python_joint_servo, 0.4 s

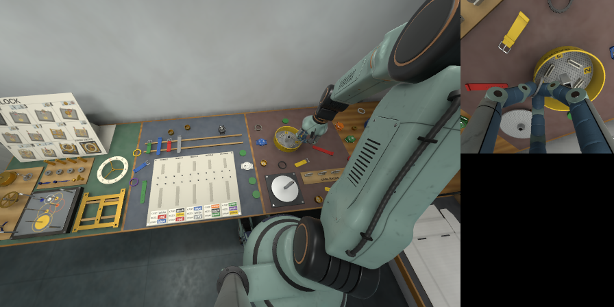R joints 24 26 115 5 31 -55, 388 -184 894, 1 -1 -100, 89 46 0, 0, tips 0 -9 146, 6 5 144, -6 5 144. Torso joints 280. Base. Head -6 63. Camera 35 204 1510, 45 -5 -89, -11 -99 0
arm.servo_j([0.420, 0.451, 2.015, 0.086, 0.545, -0.968])
arm.gripper.move(0.000)
arm.move_thumb(0.000, -0.009, 0.146)
arm.move_index(0.006, 0.005, 0.144)
arm.move_middle(-0.006, 0.005, 0.144)
torso.move(0.280)
base.move(0.000, 0.000, 0.000)
head.move(-0.106, 1.097)

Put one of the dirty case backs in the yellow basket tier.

arm.servo_j([0.367, 0.551, 1.994, 0.103, 0.467, -0.969])
arm.move_thumb(0.000, 0.002, 0.140)
arm.move_index(-0.004, -0.003, 0.136)
arm.move_middle(0.006, -0.003, 0.136)
